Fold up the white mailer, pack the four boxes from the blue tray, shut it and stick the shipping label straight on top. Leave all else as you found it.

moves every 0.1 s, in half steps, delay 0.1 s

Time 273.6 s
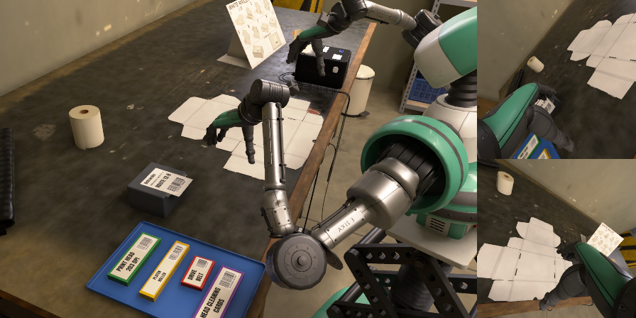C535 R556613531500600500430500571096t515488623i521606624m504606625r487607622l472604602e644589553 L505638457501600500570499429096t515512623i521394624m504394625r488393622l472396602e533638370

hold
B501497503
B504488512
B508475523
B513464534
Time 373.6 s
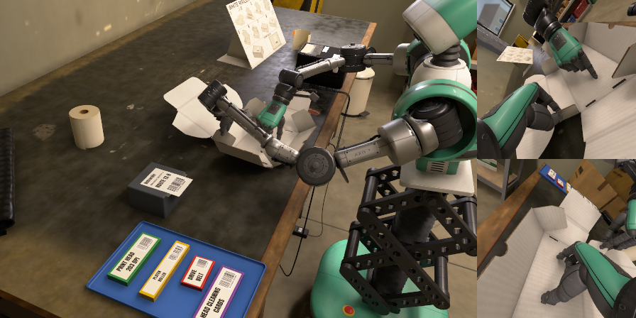C535 R538683533500600501439501421057t515497625i515592627m506545563r490543556l478542551e614634607 L500666522487598516454508411000t514460624i517448626m507456564r490459557l478459552e556645448

L540504482500502503500
L539508484500502503500
L536512484501500501500
L532516485501500501500t507473487r499499499
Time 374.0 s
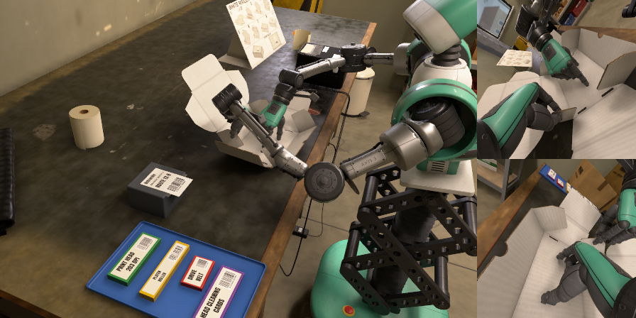C535 R538683533500600501439501421057t515497625i515592627m506545563r490543556l478542551e614634607 L508666518484597517454508412000t513460624i517448626m507455563r490458556l478458551e560649439

L530518487501502501500
L528520490501502501500
L524522492
L521522492500500500500
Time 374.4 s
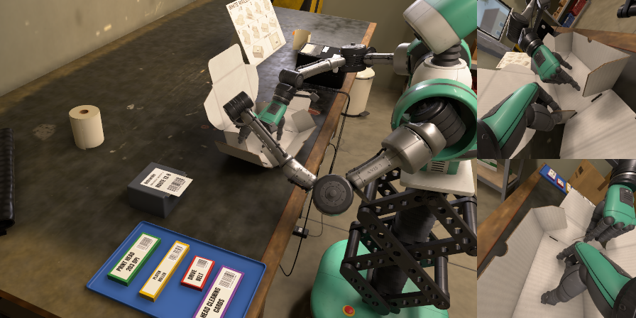C535 R538683533500600501439501421057t515497625i515592627m506545563r490543556l478542551e614634607 L514669515481596519454509412000t513459624i516448626m507455563r489457556l478458551e564653432

L515520495
L511516497
Lt508474488
L503506500
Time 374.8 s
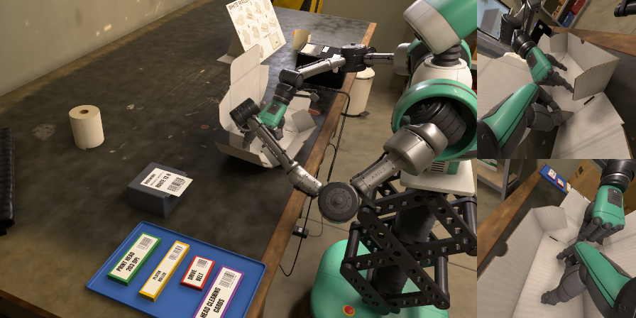C535 R538683532500600501439501421057t515497625i515592627m506545563r490543556l478542551e614634607 L517673514480596520454509411000t513459624i516448626m507455563r489457556l478458551e567655429

hold
hold
R502502504
R503484503
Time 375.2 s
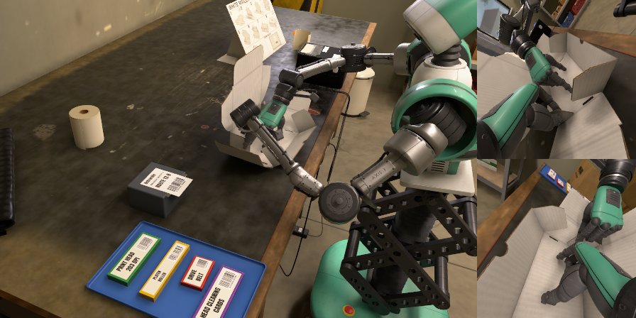C535 R538683533500600501439501421057t515497625i515592627m506545563r490543556l478542551e614634607 L517673514480596520454509411000t513459624i516448626m507455563r489457556l478458551e567655429

R501482501t500504501i501499500
Rt499491499i500511497m500499508r500498507l501498506
Ri500512497
Rm500500507
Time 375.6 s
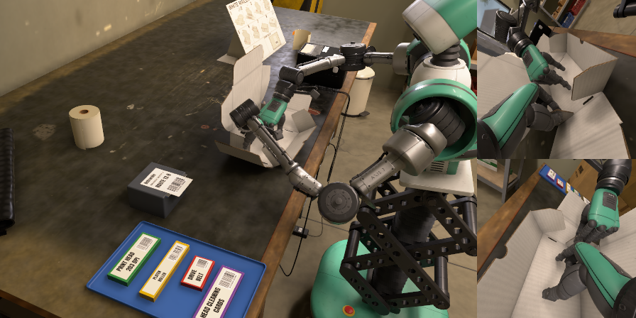C535 R538681533501600502439502421049t515503626i515588628m506545564r490542558l478541552e614633607 L517673514480596520454509412000t514459624i516448626m507455563r489457556l478458551e567655429

R500498500t500499499i500508498m500500505r500499505l500499504
R501472501t500506500i500501499
R504440498t500511500i500495499r500499502
R505422497t500512500e493462505
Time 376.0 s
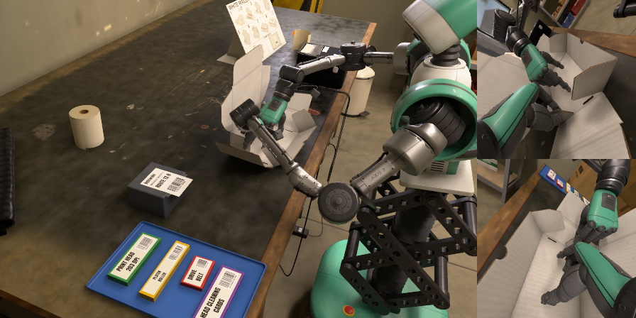C535 R538678533501600502439502421057t515498624i515595627m506544573r490540566l478539559e613632607 L517673514481596520454509412000t514459624i516448626m507455563r489457556l478458551e567655429

R508420499t500511500e495460506
R515430510500496500500t500510500i500495499e506468514
R525440523499494501500t500510500i500491499
R536454535497494503500t500509500i500490500 Lt509474488
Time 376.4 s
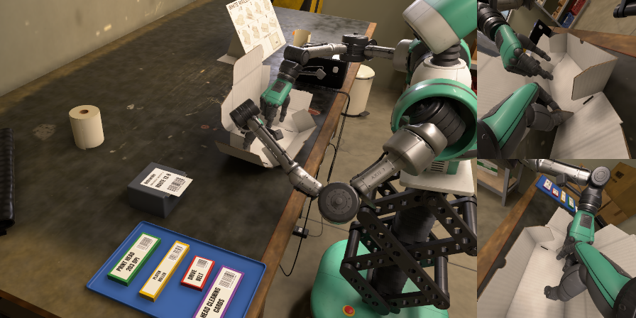C535 R540662533501600502439502420039t515512625i515588626m506544574r490540566l478539559e613625609 L517673514480596520454509412000t514459624i516448626m507455563r489457556l478458551e567655429

R542468543496492504500t500509500i500489500
R547480550496490504500t500508500i500488500
R549486554498490506500t500504500
R549490554498490506500t501506499i501492499
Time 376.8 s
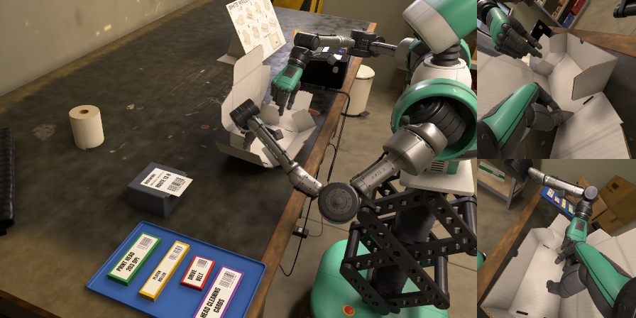C535 R549654542497600499444498417021t515523625i515574626m506544574r490540566l478539559e623623617 L517673514481596520454509412000t514459624i516448626m507455563r489457556l478458551e568655429

R549490554496490504500t501500500i500499500
R547492552496490504500t500503499i500497499e570496533
R546498551496492504500t501511497i501488497m500500498r500500498l501501498e570494527
R536514540497494503500t500499500i499500500m500500501r500500501l501500500
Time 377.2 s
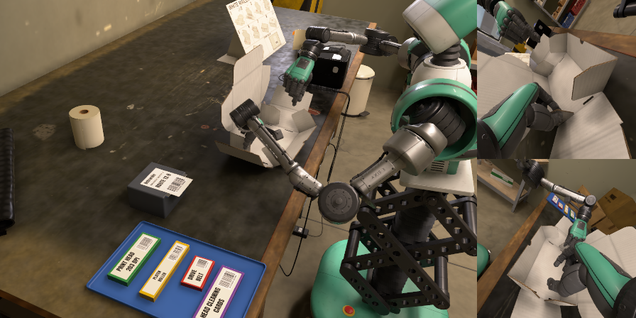C535 R559652553492600497450493413015t515526624i516568625m506544574r490540566l478539559e638623625 L517673514481596520454509412000t514459624i516448626m507455563r489457556l478458551e567655429

R524528527499494501500t500505499i500496499m500500499r500500499l500500499
R512526513t499495502i499505502m500500501r500500501l500500501
R503512505t500501500i500499500
Rt500496501i500503501
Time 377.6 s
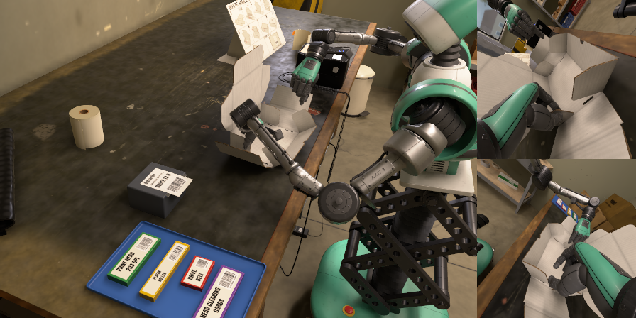C535 R565656560490599495454491412008t515531623i516563624m507544573r490540565l479539559e648624628 L517673514480596520454509412000t514459624i517448626m507455563r489457556l478458551e567655429

Ri500502500
hold
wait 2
R499498499
hold
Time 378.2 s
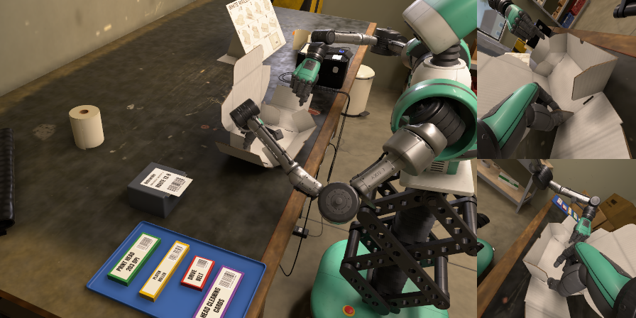C535 R565656560491599495454491412013t515527624i515567625m507544574r490540566l479539559e648624628 L517673514481596520454509412000t514459624i516448626m507455563r489457556l478458551e567655429

hold
R500522497
R500542494
R498548496
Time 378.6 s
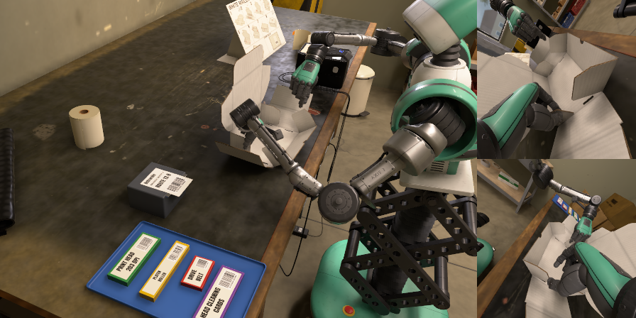C535 R565659559491599495454491412013t515527624i515567625m507544574r490540566l479539559e647625628 L517673514480596520454509412000t514459624i517448626m507455563r489457556l478458551e567655429

R499538499
R500522500
hold
hold
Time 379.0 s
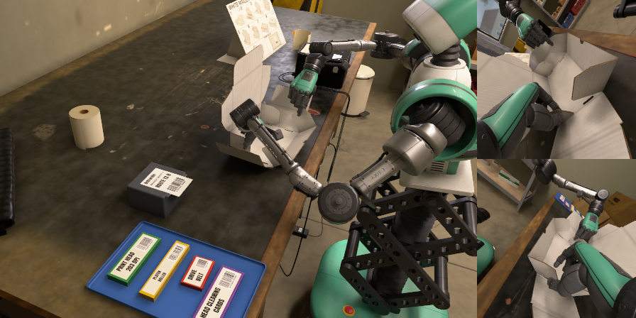C535 R565666559491599495454491412013t515527624i515567625m507544574r490540566l479539559e648628627 L517673514481596520454509412000t514459624i517448626m507455563r489457556l478458551e567655429

hold
Rt500506500i500497500
hold
Ri500497500
Rt500504500i500496500
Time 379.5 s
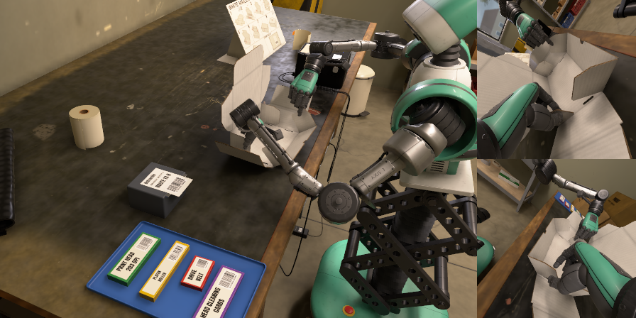C535 R565666559491599495454491412007t515532624i516564625m507544574r490540566l479539559e648628627 L517673514481596520454509412000t514459624i516448626m507455563r489457556l478458551e567655429

Rt500504500
Rt500504500i500496500
Rt499504500i500496500
Rt499504500i500496500 Lt510474488
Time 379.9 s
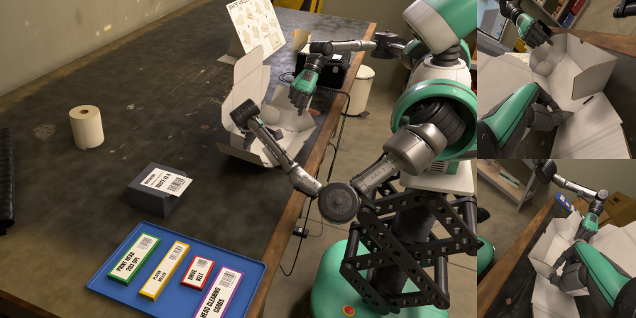C535 R565666559491599495454491412001t515536624i516560625m507544574r490540566l479539559e648628627 L517673514481596520454509412000t514459624i516448626m507455563r489457556l478458551e567655429

Rt500504500i501496500
Rt500505500i500496500
Ri500496500
Rt500505499i500496499
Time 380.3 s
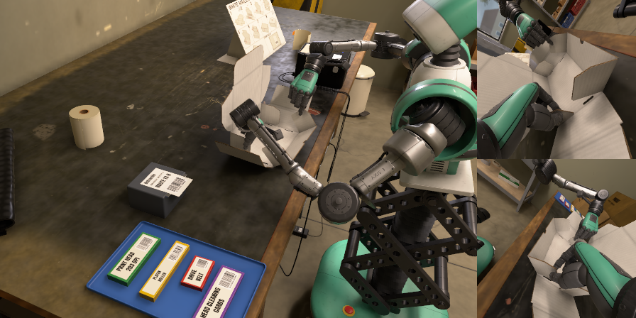C535 R565666559491599495454491412000t515540625i516556626m507544574r490540566l479539559e648628627 L517673514481596520454509412000t515459624i517448626m507455563r489457556l478458551e567655429

Rt502515494i503486494m500500498r500500498l500500498
Rt503525488i505477488m500500497r500500497
Rt503527486i505474486m500500497r500500497l501500497
Rm500500497r500500497
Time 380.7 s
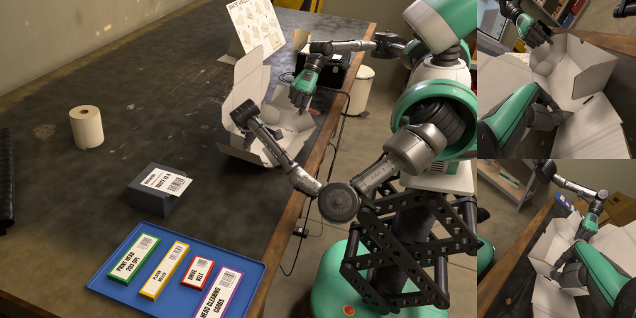C535 R565666559491599495454491412000t515543624i516555625m507544572r490540564l479539557e648628627 L517673514481596520454509412000t515459624i517448626m507455563r489457556l478458551e567655429

Rm500500497r500500497l501501498
Rm500500497r500500497l501501498
R500500500i505474487m500500497r500500497l500500498
R496502499497500500500m500500497l500500498
R489504501496502499500m500500497r500501497l500500498
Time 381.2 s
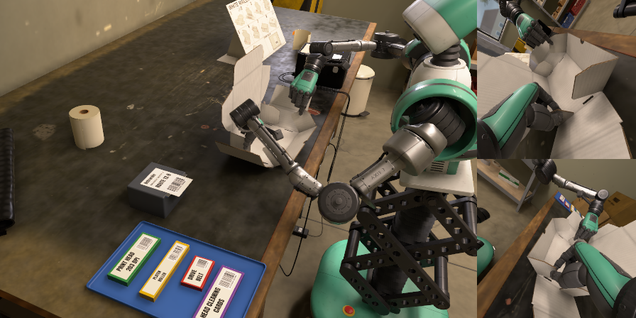C535 R565666559491599495454491412000t515543624i516555625m507544568r490540560l479540554e648628627 L517673514481596520454509412000t515459624i517448626m507455563r489457556l478458551e567655429

R479506503493502496500
R472508505490502494500t503525488m500500497l500501498
R468512509485502492500
R465516509485504492500m500501498r499501499
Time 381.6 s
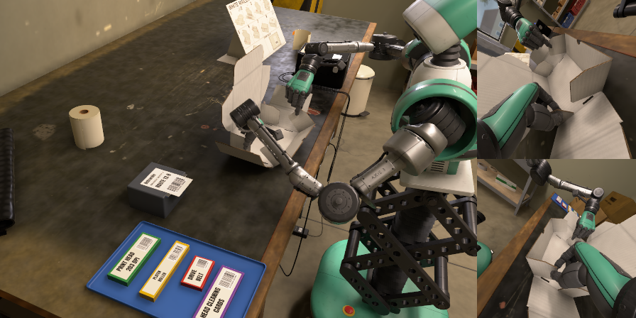C535 R561667559493599490452487413000t515543624i516555625m507544564r490541557l479540552e645629626 L517673514480596520454509412000t515459624i517448626m507455563r489457556l478458551e567655429

R467520510485504492500
R469524510485502492500e481512491
R474524511485502492500r500502499l500501500
R479524511488502495500
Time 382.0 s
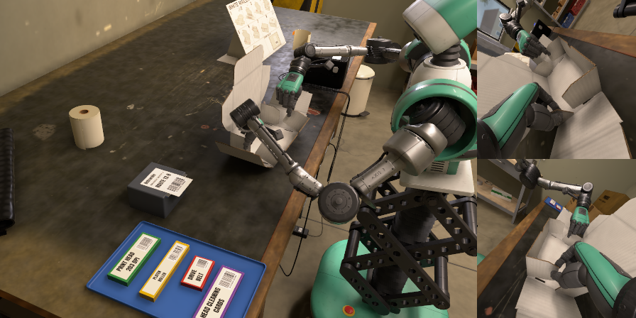C535 R555669560498598480450481415000t515543623i516555625m507545562r490542557l478541551e641633624 L517673514480596520454509412000t515459624i517448626m507455563r489457556l478458551e567655429

R485520508490502496500
R491516508494502498500
R493512505494502495500
R495508503491504486500
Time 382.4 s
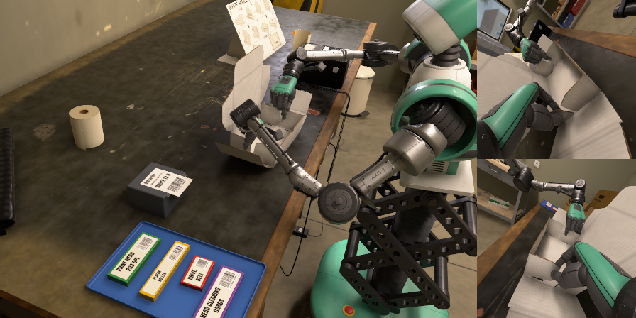C535 R551673562502596471448476418000t515544623i516555625m507545562r490543556l478542551e639635623 L517673514480596520454509412000t515459624i517448626m507455563r489457556l478458551e567655429

R495506503486502480500
R495506503485498478500
R496506502488496484500
R499504501494498492500
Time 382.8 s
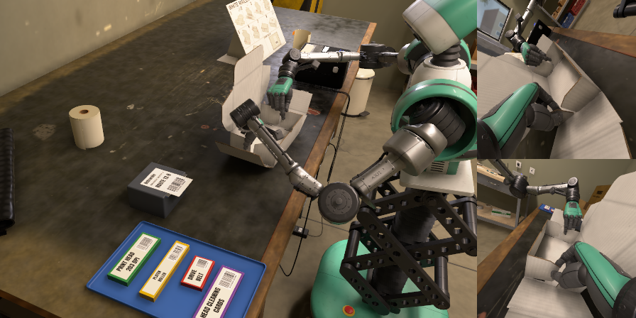C535 R551674562513592462444475421000t514544623i516555625m507545562r490543556l478542551e635637621 L517673514480596520454509412000t515459624i517448626m507455563r489457556l478458551e567655429

R499506501498500496500
hold
hold
R499510501501502499500 Lt506483493i504520491
R500514503501502501500 L499500501t502496499i501505499
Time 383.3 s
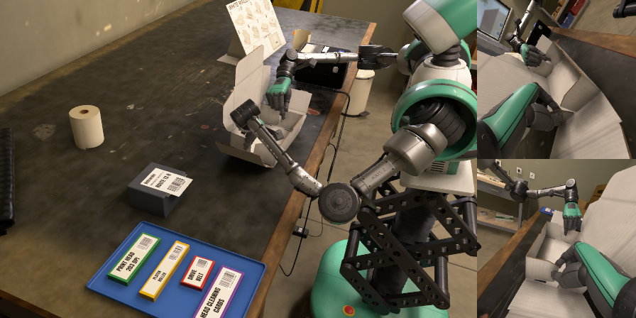C535 R551673562517590460444475421000t514544623i516555625m507545562r490543556l478542551e634637620 L517673514481596520454509412000t515459624i517448626m507455563r489457556l478458551e567655429

R501514501 L499496501t500501500i500499500
R501514501500500497500 L499494501t500501500i500499500
L499490501t500502500i499499500
L500482500500500497500t500502500i499498500
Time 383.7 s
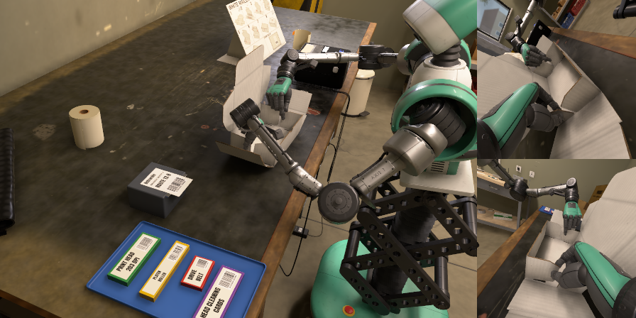C535 R551674562515591461444475421000t514544623i516555625m507545562r490543556l478542551e635637620 L517672514481596519454509412000t515462624i516446626m507455563r489457556l478458551e567655429

L497460497498496485500t500507500i499491500m500500502r500501502l500501501
L495440493497492470500t501512500i499487499m500499504r501503503l501502505
L494430486498490463500t500512500i499486500m500501504r500502506l500501503
L493430475501488466500t500508500i499491500m500502507r500501504l501502503
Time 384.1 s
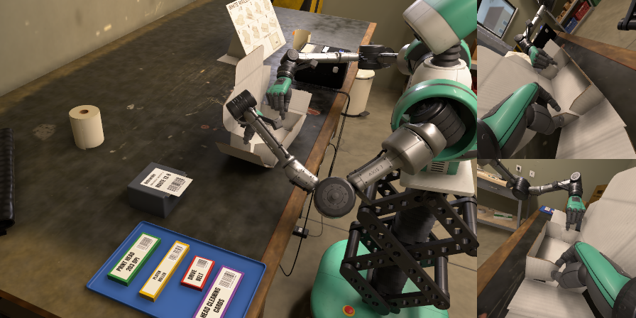C535 R551674562515591461444475421000t514544623i516555625m507545562r490543556l478542551e635637620 L518664513491598518458512410007t515468624i515439626m507455565r490459557l478459553e564652432

Rt505524489i505473486 L488434447508486475500i500496500l501502503
L484444416515484486500m500499504r500500502
L480462399521482492500m500500502r500500502l500500502
L475482395522484493500m500500502r500500502l500500502
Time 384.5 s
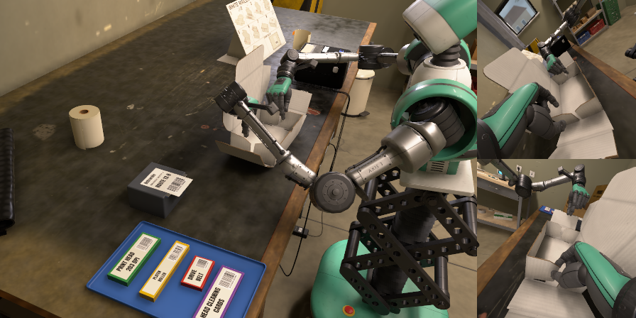C535 R551674562515591461444475421000t514544623i517555625m507545562r490543556l478542551e635637620 L517652505507597522469523408018t515476624i515430626m507457571r490460562l479462557e563648428

L468508397522486493500r500500502
L466532403521488495500r500500502l501500501
L473554428517492496500r500500502e532514470
L488564460513494498500l500499501
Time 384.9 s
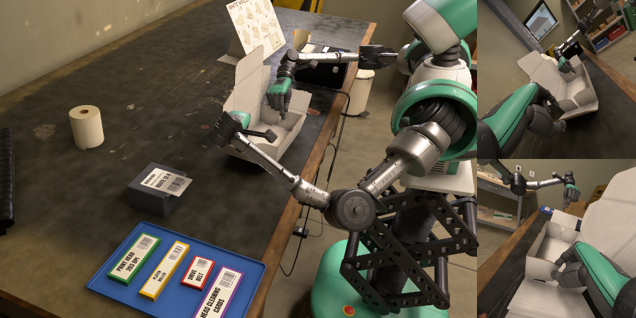C535 R551674562515591461444475421000t515544623i517555625m507545562r490543556l478542551e635637620 L510651481508591540482541411019t515476624i515430626m507457573r490460565l479462559e570649417

L503556503
L518536537
L528500562
L536470574500502500500
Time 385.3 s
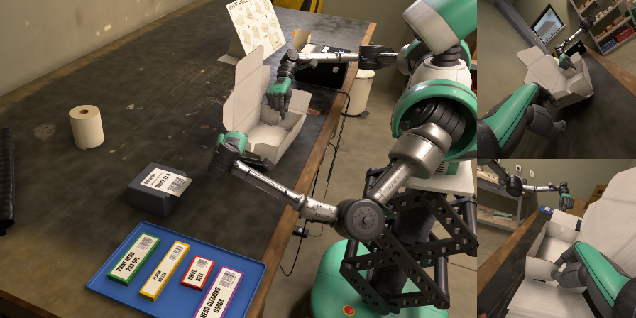C535 R551673562515591461444475421000t515544623i517555625m507545562r490543556l478542551e635637620 L510661479508588546485547413019t515476624i515430626m507457573r490460566l478461560e575654415

L539468583500504500500
Rt506523489i505473486 L541482590501504499500
L538504587501504499500
L534522579500506500500
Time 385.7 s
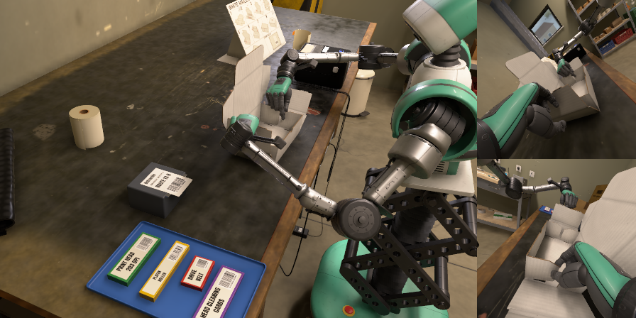C535 R551673562515591461444475421000t515544623i517555625m507545562r490543556l478542551e635637620 L519656496509589546483547413019t515476624i515430625m507457574r490460566l478461560e575657419

L526536564500512500500i499500500
L518544548500516500500
L505552531496516502500
L497552519490516502500m499500501
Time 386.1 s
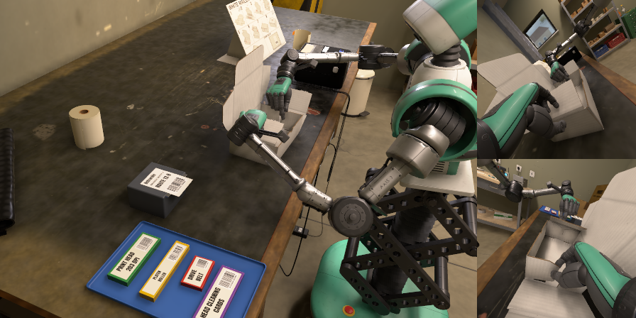C535 R551673562515591461444475421000t515544623i516555625m507545562r490543556l478542551e635637620 L525662510512589545476546415017t515476624i515433625m507457574r490460566l478461560e574661425

L496534510478512507500i500498500
L499518507468508512500
L500508506464506513500
L502506507465506512500
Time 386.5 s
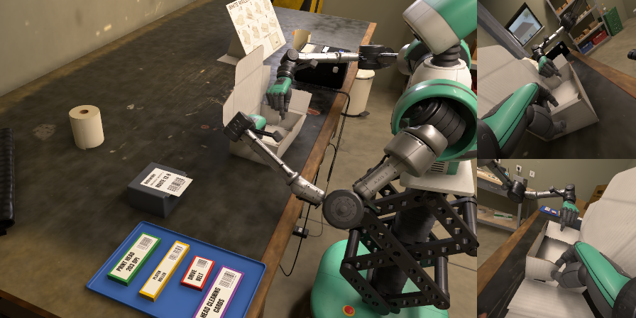C535 R551673562515591461444475421000t515544623i516555625m507545562r490543556l478542551e635637620 L525669512512594531466533412020t515477624i515428625m506457574r490460566l478461560e570659429

L500504506478504510500i500502500
Lt500498500i500501500
Lt501494499i501505499m500500498r500500499l501500499
Lt501492499i501507499m500500497r500500497l501500497
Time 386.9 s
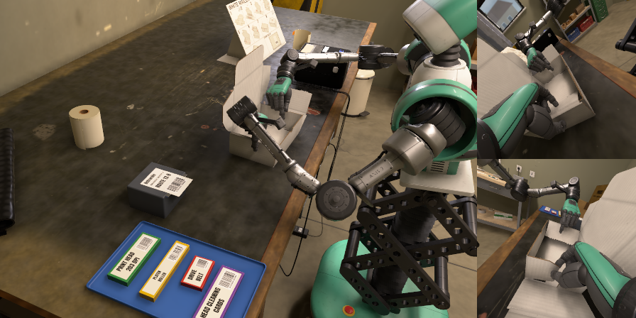C535 R551674562515591461444475421000t515544623i516555625m507545562r490543556l478542551e635637620 L526670513506599515462516409019t515476624i515429625m506457574r490460566l478461560e566655431

Li501506499m500500497
Lt500494499m500500497r500500497l501500497
Lt500496499i500503500m500500497r500500497l500500498
R501512501500500497500i506471484 L499502501499500499500t500493498i500506499m500500497l500499498
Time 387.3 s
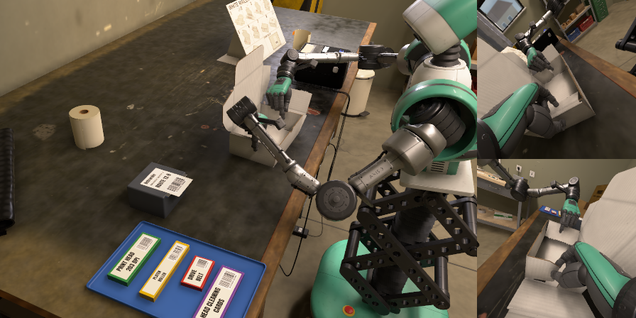C535 R551674562515591461444475421000t515544623i516555625m507545562r490543556l478542551e635637620 L525670513506599515462516409017t515474624i515430625m506456571r490460563l479461557e566655431

R503510500504502504500t506525488i506470483 L499502501497500500500t501490498i501510498r500499498
R503506497508506512500 L499502501496500502500t501489497i502512497
R504502496511506515500 L500500500496500502500t501488497i502512497
R504498498511506515500 L501500501496500502500t500487497i501511497
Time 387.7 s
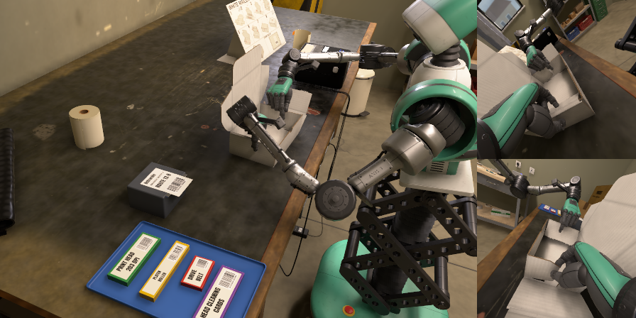C535 R551674562511592463444475421000t515544623i517555625m507545562r490543556l478542551e637637621 L525670513506599513462514409015t515473624i515431625m506457568r490459560l479460555e566655431

L500502500495500503500t500487497i501511498
R500502500502502504500 L500502500492500503500t501486496i501512497
L499504499493500502500t502485496i502513497m500499499l500500499
L499504499496500502500t501484496i502515496r500499499
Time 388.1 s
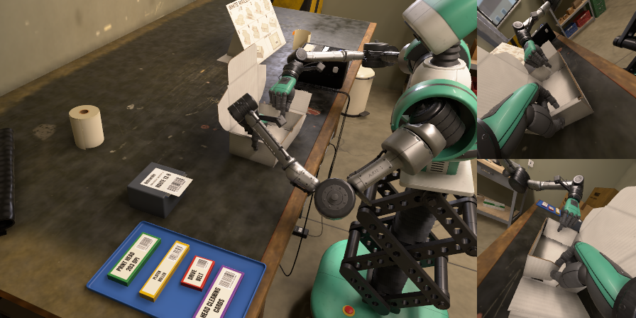C535 R551673562502595468444475421000t515544624i517555625m507545562r490543556l478542551e640636623 L525671512503600508462509408009t515469623i516435624m506457568r490459560l479460555e565654432

L499504499t501484495i502515495
L500504500t501483495i502515495m500500499
L501506501t502483494i503515494r500500499l500499499
L501506501t502483494i503515494
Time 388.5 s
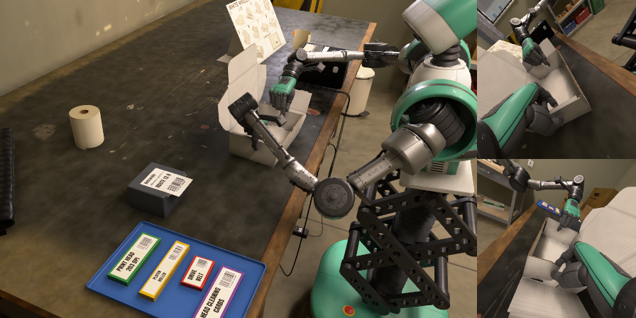C535 R551673562502595468444475421000t515544624i517555625m507545562r490543556l478542551e640636623 L525671512502600506462507408002t515465623i516440624m506456567r490458559l478460554e565654432

Lt502482494i503517494m500500499
Lt502481493i502518493r500499499
Lt502480492i502519492l501500499
Lt503479492i503520492m500499499r500499499
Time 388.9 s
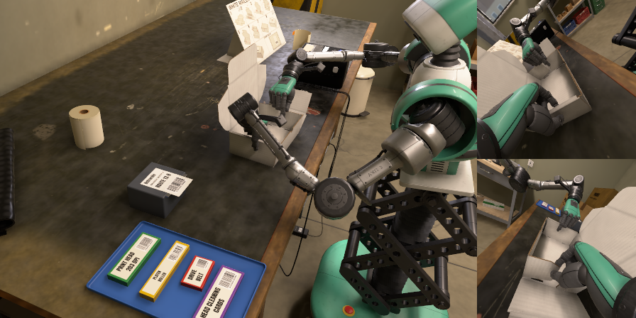C535 R551673562502595468444475421000t515544624i517555625m507545562r490543556l478542551e640636623 L525671512502600507462507408002t516464623i517440624m506456565r490458558l478459553e565654432

Lt503478491i504520491r499500499
Lt503477490i504521491m500499499
Lt503476490i503522490m500500499r500500499l500499499
L501506501
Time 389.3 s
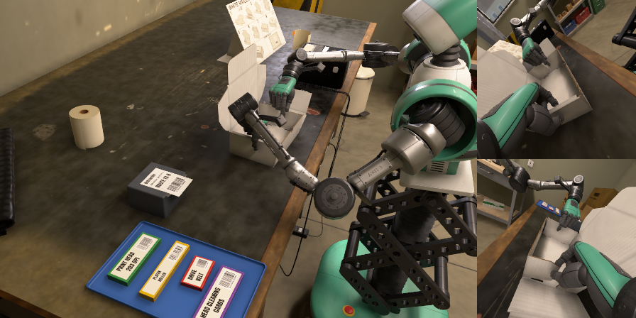C535 R551673562502595468444475421000t515544624i517555625m507545562r490543556l478542551e640636623 L525671512502600507462507408001t516464623i519441624m506455564r490458557l479459552e565654432

hold
hold
Lt503475489i503522490m500500499r499499499
hold
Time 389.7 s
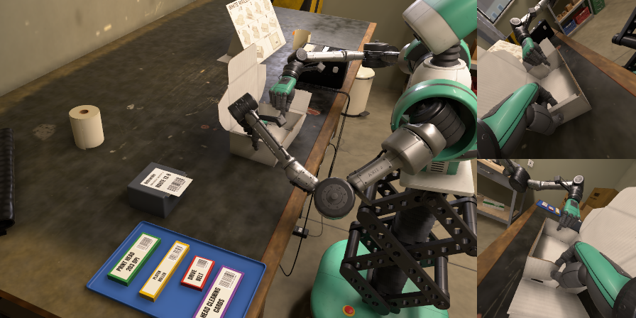C535 R551673562502595468444475421000t515544624i517555625m507545562r490543556l478542551e640636623 L525671512502600507462507408000t516462622i517444623m506455563r490458557l478458551e565654432

R500502500t504516494i503481492
Rt501503499i501497499
R499500501t501500500i501501500
R499496501t501499500i501501500
R499492501t500498500i500501500
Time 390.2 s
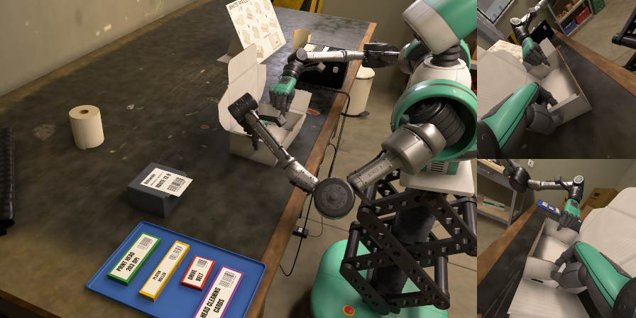C535 R551673562502595469444475421000t515542624i517557626m507545562r490543556l478542551e640636623 L525671512502600507462507408000t517462622i518443624m506455563r489457556l478458551e565654432

R500488500t500498500i499501500 L501506501
R501476501504498504500t501490500i499507500m500499503r500498502l500499502e500482506
R506452502513498509500t501483500i499513500m500499504r500499504l501498503
R512434508519498514500t500480500i499517500m500499508r500497504l501498506
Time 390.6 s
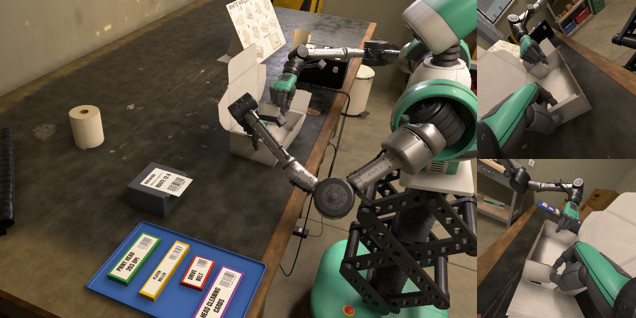C535 R551669562500596471445476420002t515536624i516561626m507545564r490542557l478541552e640634623 L525671512502600507462507408000t517461622i518443624m506455563r489457556l478458551e565654432

R516428515519500517500i499511500m500500505r500499506l500499504
R519432530512504516500t500493500m499500506r500500504
R521440551498514514500m499500504r500500504l500500502
R519454557489516509500
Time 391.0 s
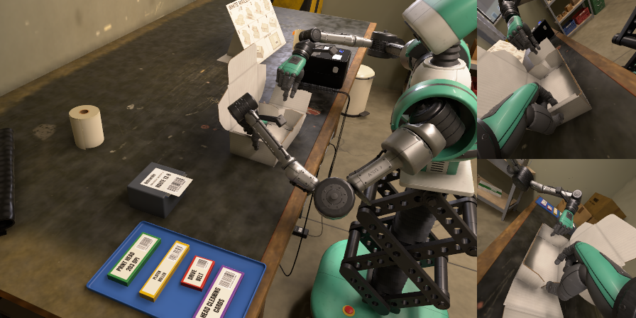C535 R554654567488598482446478419025t515519624i515575626m506544572r490541563l478540557e645627627 L525671512502600507462507408000t517461622i518443624m506455563r489457556l478458551e565654432

R510476533490510505500m500500502r500500502
R502494510r500500501l501500501
Rr500500501
Rl500500501
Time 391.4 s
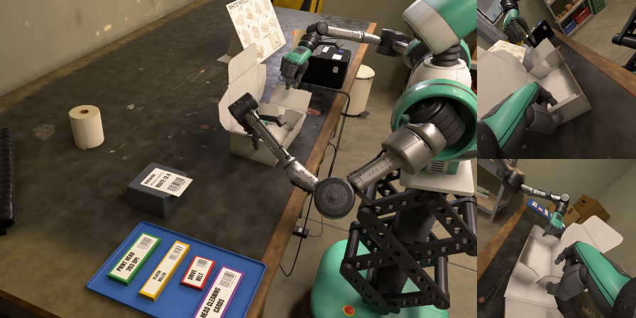C535 R556650573483596478441472424026t515519624i515575626m506544574r490541565l479540559e653625629 L525671512502600507462507408000t517461622i518443624m506455563r489457556l478458551e565654432

hold
Rt500495501i500506501m500501505r500499502
Rt500485501i501516501m499506525r499499519l501497508
Rt500476500i504523500m498531545r498512543l500503531
Rt500476498i505522498m497554543r497552552l496530547 Lt503477490i503523489
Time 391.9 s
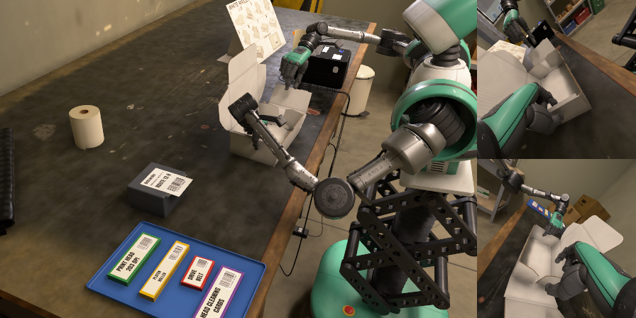C535 R556650573483596478441472424035t515513625i515583627m506544583r490538571l479538561e653625629 L525671512502600507462507408000t517461622i518443624m506455563r489457556l478458551e565654432

Rt500483497i505514497m499550523r498565534l491561535
Rt500492498m500533505r499552510l492556512
Rm501515500r500521499
Rr500507499l501512494
